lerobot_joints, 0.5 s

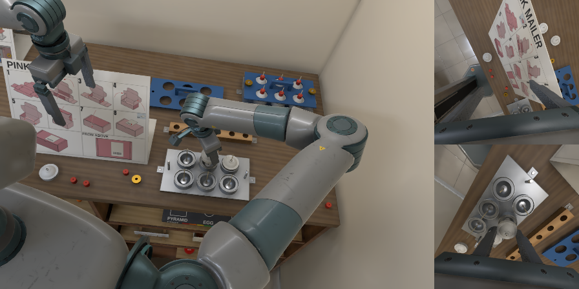R joints 90 30 -108 118 -110 84 -44, 547 -152 85, 18 -18 -97, 71 71 0, 54. L joints 92 46 -72 132 104 -103 -2, 435 201 290, -1 0 -100, 100 0 -1, 128. Torso joints 790. Base. Camera 25 -244 950, 54 8 -84, 32 -94 12
{"right_j1.pos": 90.0, "right_j2.pos": 30.0, "right_j3.pos": -108.3, "right_j4.pos": 117.6, "right_j5.pos": -109.6, "right_j6.pos": 84.4, "right_j7.pos": -44.3, "right_grip.pos": 42, "left_j1.pos": 91.7, "left_j2.pos": 46.0, "left_j3.pos": -71.8, "left_j4.pos": 132.4, "left_j5.pos": 104.3, "left_j6.pos": -103.2, "left_j7.pos": -1.6, "left_grip.pos": 100, "t1.pos": 790.1, "forward.pos": 0.0, "left.pos": 0.0, "turn_left.pos": 0.0}

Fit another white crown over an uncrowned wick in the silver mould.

{"right_j1.pos": 86.7, "right_j2.pos": 29.5, "right_j3.pos": -109.9, "right_j4.pos": 116.1, "right_j5.pos": -113.7, "right_j6.pos": 82.8, "right_j7.pos": -43.5, "right_grip.pos": 34, "left_j1.pos": 92.8, "left_j2.pos": 46.3, "left_j3.pos": -73.2, "left_j4.pos": 132.8, "left_j5.pos": 104.1, "left_j6.pos": -102.2, "left_j7.pos": -1.7, "left_grip.pos": 100, "t1.pos": 790.4, "forward.pos": 0.0, "left.pos": 0.0, "turn_left.pos": 0.0}
